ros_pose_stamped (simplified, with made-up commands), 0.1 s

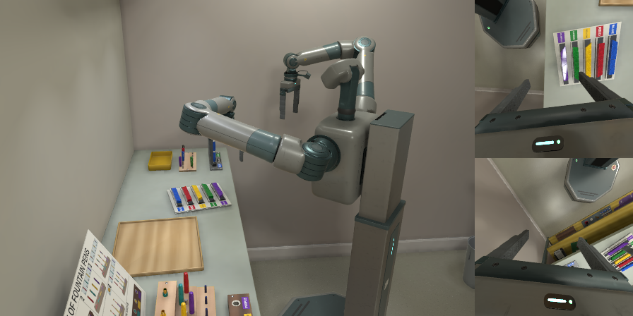R 470 -359 304, 0 0 -100, 0 100 0, 128. L 567 41 165, 0 0 -100, 62 79 0, 128. Base. Camera -452 1459 886, 52 -77 -38, -83 -56 0
right_pose: {position: {x: 0.4695, y: -0.3594, z: 0.3037}, orientation: {x: 0.000, y: -1.000, z: -0.001, w: 0.001}}
right_gripper: {position: 0.1280}
left_pose: {position: {x: 0.5665, y: 0.0413, z: 0.1652}, orientation: {x: -0.327, y: -0.945, z: -0.002, w: 0.002}}
left_gripper: {position: 0.1280}
base: {forward: 0.0000, left: 0.0000, turn_left: 0.000}

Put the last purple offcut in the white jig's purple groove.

finished: true
